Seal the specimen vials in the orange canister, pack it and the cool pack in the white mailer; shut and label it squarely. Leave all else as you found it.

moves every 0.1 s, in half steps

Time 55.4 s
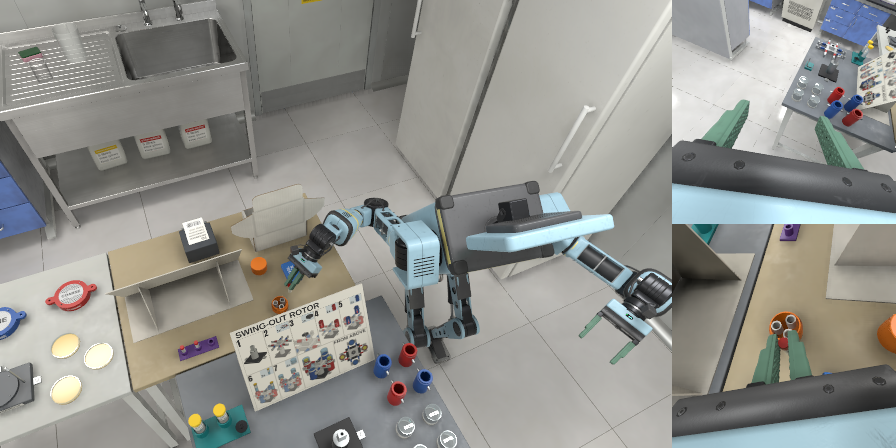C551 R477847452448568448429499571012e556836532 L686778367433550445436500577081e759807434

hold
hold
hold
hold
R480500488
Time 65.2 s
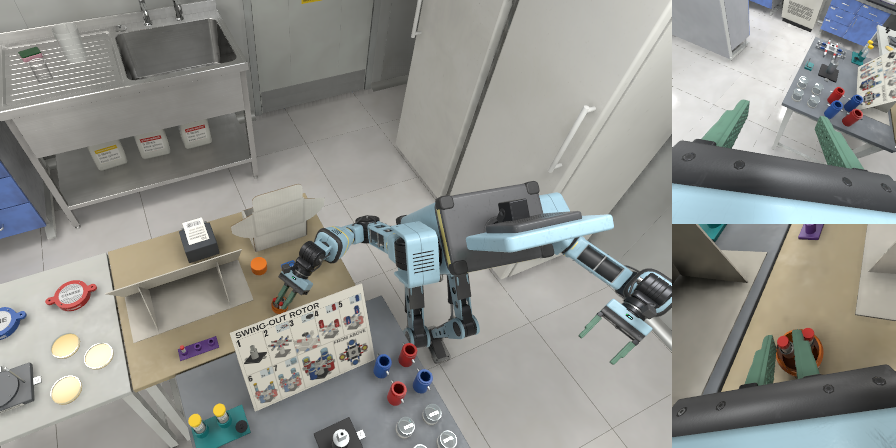C551 R470859439451564441423500564021e550849521 L686778367433550445436500577081e759807434

hold
R501496501
R506480506
R503464509500500500506
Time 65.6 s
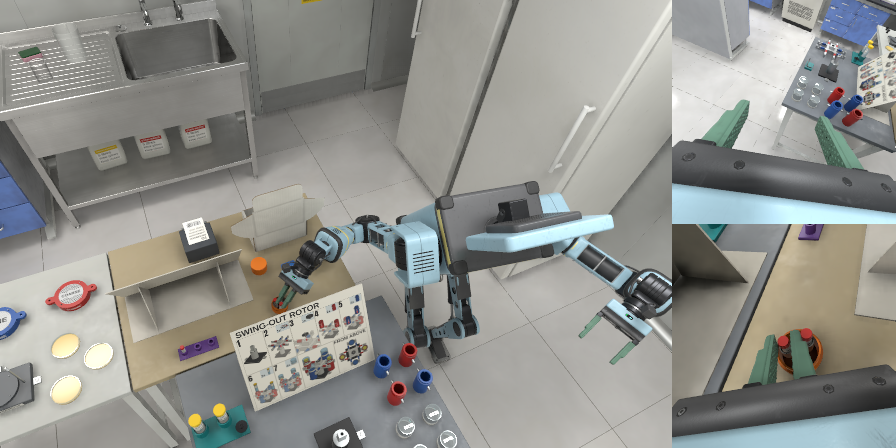C551 R470857440451564441423500564017e549849522 L686778367433550445436500577081e759807434

R476454495500504500500
R442452481499508501505
R420462466499510501500
R410472459499512501500e413486450
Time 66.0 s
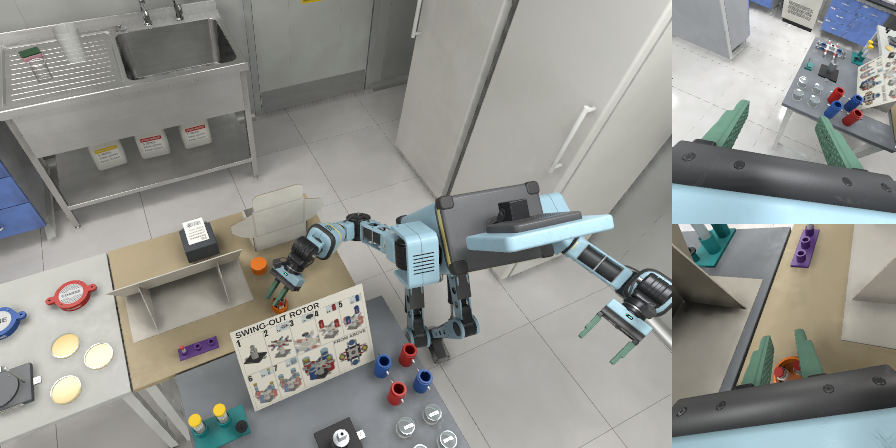C551 R462848437448564443426500567027e537844518 L686778367433550445436500577081e759807434

R407482453499512501500e417488443
R409490452499510501500e425486442
R407498450499508501500e430486439
R407504450500508503503e437488435
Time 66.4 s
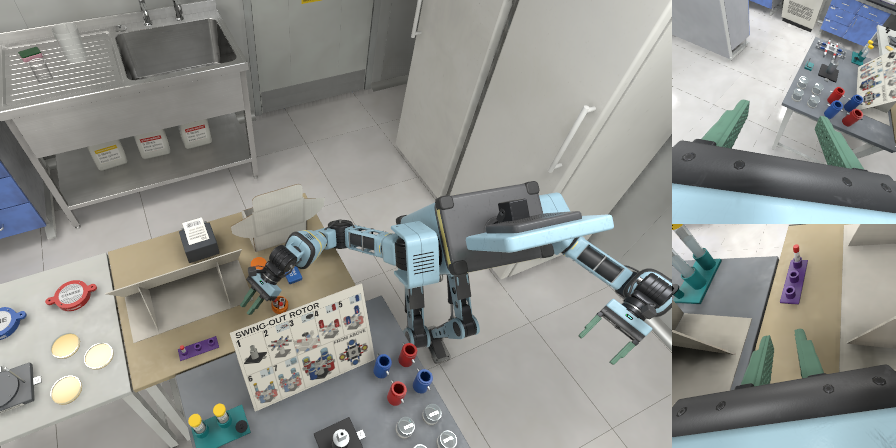C551 R440845426444563446431500573027e520841506 L686778367433550445436500577081e759808434

R409506449500508503500
R409506449500510503500
R408508448499510501500
R410508448497508503500
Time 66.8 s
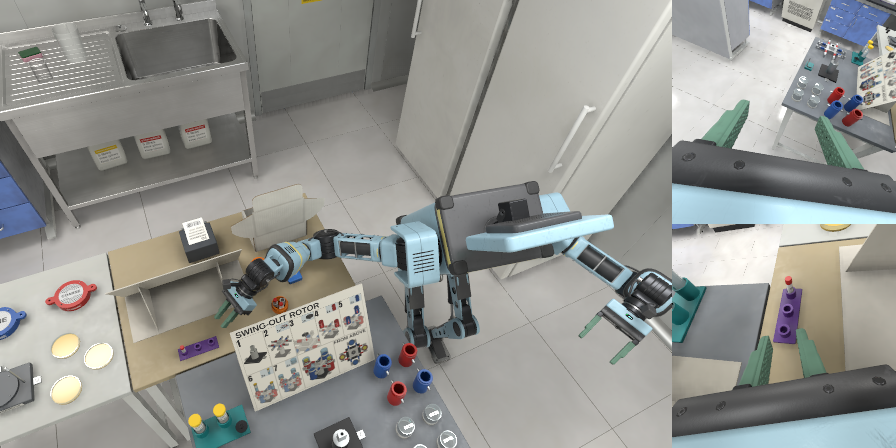C551 R423846416440562450435500576030e508836490 L686778367433550444436500577081e759807434

R410506448499510504500
R413504450499510504500
R429504458500508503500
R448504469499506501500
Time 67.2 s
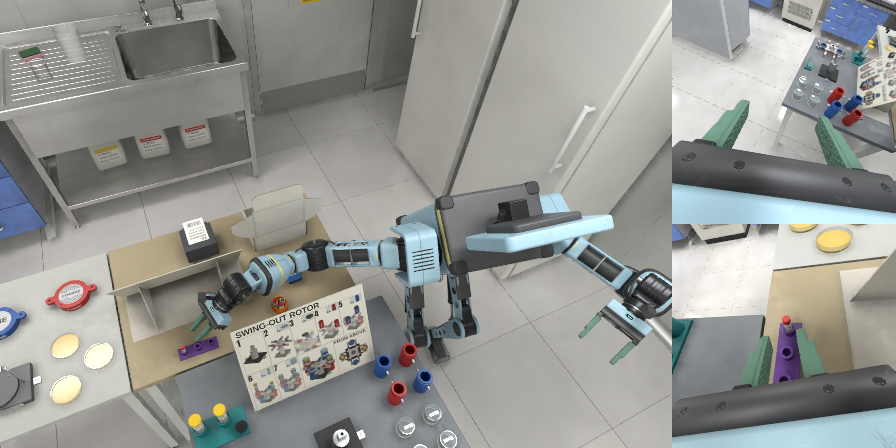C551 R404847405436561452440500580030e499829473 L686778367433550445436500577081e759807434

R471502484499504501500
hold
hold
hold
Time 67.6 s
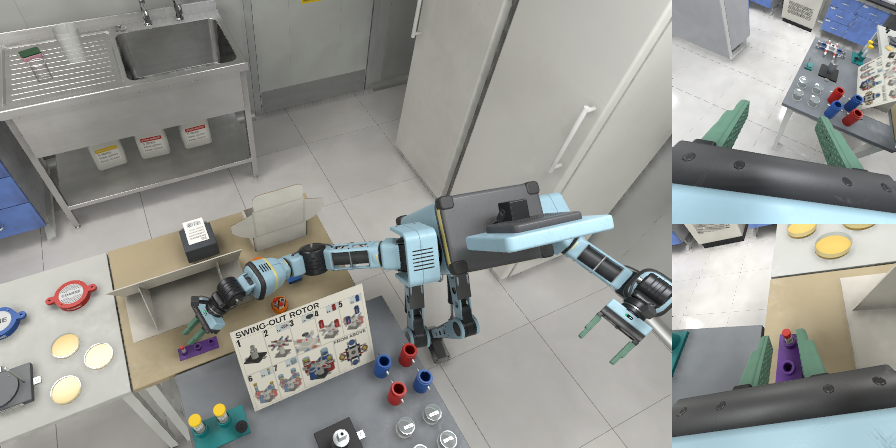C551 R399848402435560454442500582030e498827469 L686778367433550445436500577081e759807434

R492516494
R483532488
R479536487
R479534487
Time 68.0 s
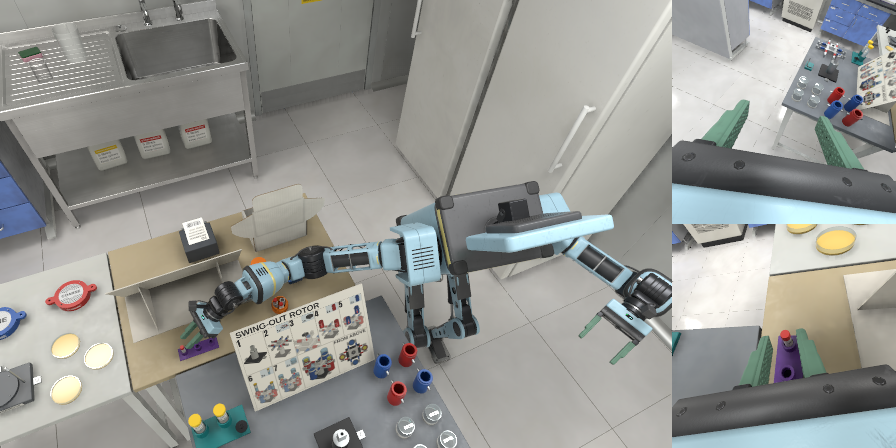C551 R396852400435560454442500582030e497827465 L686778367433550445436500577081e759807434

R480528486
R482524487
R487514493
hold
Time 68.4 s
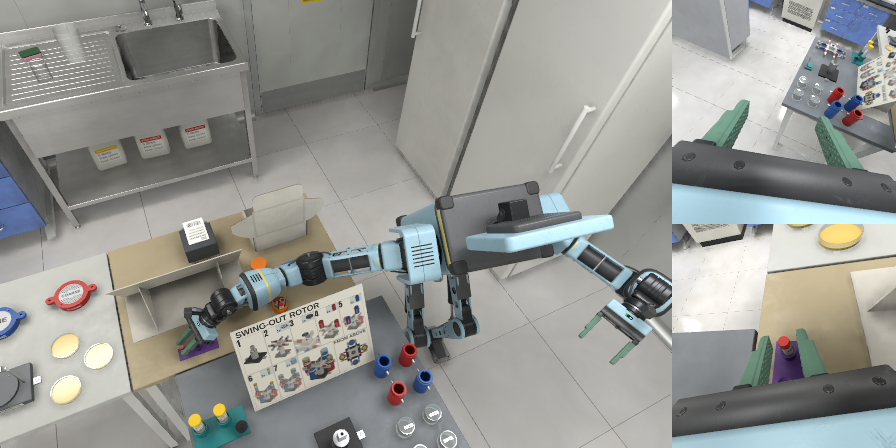C551 R392858397435560454442500581030e497825457 L686778367433550445436500577081e759807434

hold
R501500501500500500478
hold
hold
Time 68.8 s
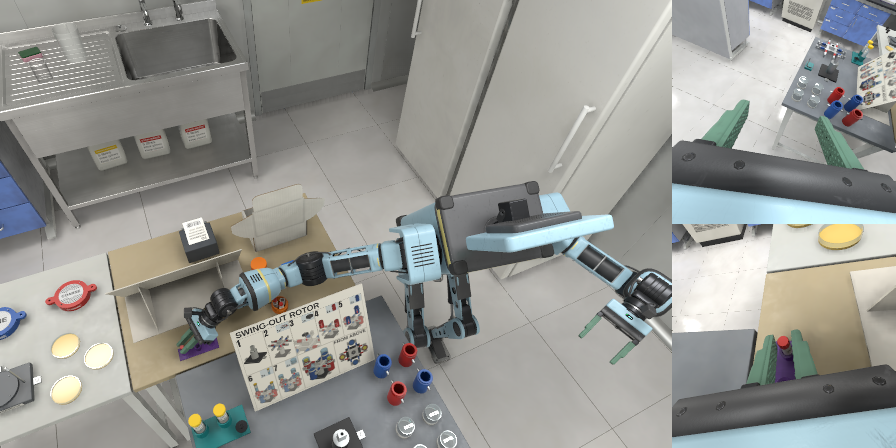C551 R392858397435560454442500581012e497825458 L686778367433550445436500577081e759807434

hold
hold
R500500500500500500496
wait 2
R500476500
R504454501
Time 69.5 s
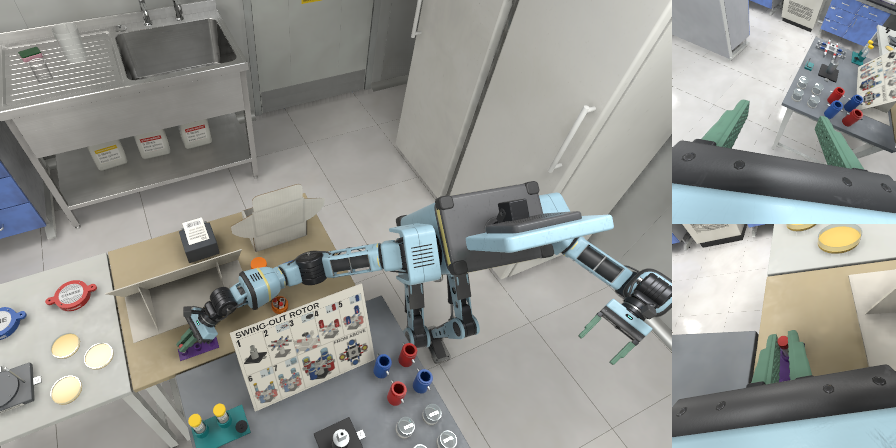C551 R392855397435560453442500581012e497824458 L686778367433550445436500577081e759807434

R522442509500498500500
R543448525500496500500e510520565
R564464541499494501500e520540584
R577480548500494503500e534548593
